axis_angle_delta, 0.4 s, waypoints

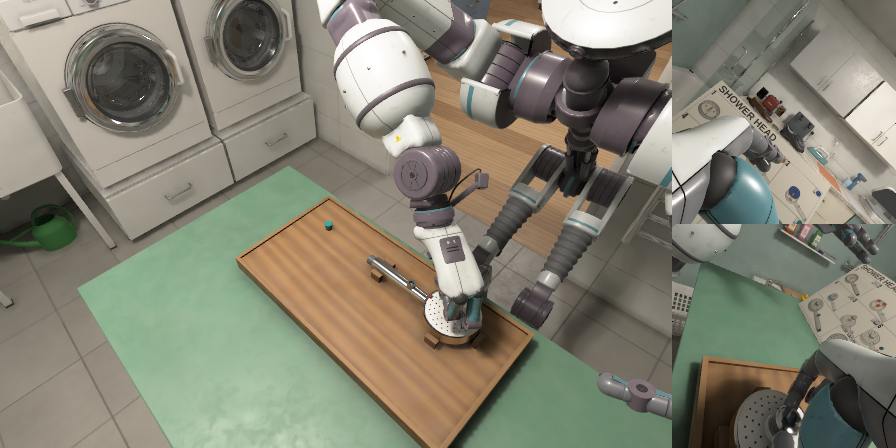R 614 50 78, 1 4 -100, 54 84 4, 13, tips 25 35 133, 27 80 136, 9 56 79. L 759 310 276, 49 -85 -19, -87 -49 -7, 119, tips 21 13 152, 30 -130 154, 6 -130 154. Camera 1011 208 701, -46 -52 -71, -72 70 -5

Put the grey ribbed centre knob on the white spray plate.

right position: 0.0 -0.2 -0.1; rotation: -0.02 -0.04 -1.00 18.7; gripper: 0.0; thumb: 0.0 0.6 -0.2; index: 0.1 -0.9 -0.3; middle: 0.0 0.0 0.0
left position: 0.0 0.0 0.0; rotation: 0.62 -0.61 0.48 0.1; thumb: 0.0 0.0 0.0
